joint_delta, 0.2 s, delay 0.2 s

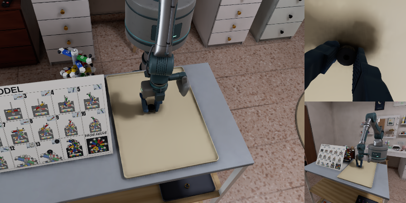R joints 15 51 104 0 25 -15, 551 -140 26, 0 0 -100, -1 100 0, 28. Torso joints 245. Base. Camera 1182 -360 962, -57 19 -80, 21 97 8

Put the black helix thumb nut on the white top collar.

R529411531503557366473
